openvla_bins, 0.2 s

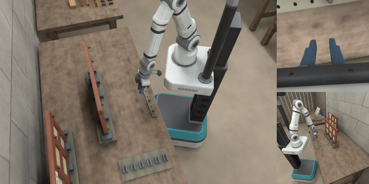R 12 -13 1484, -18 67 72, 25 74 -63, 24. Base. Camera 1334, 0 -57 -82

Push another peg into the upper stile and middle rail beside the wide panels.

154 146 143 145 143 112 56 128 128 128
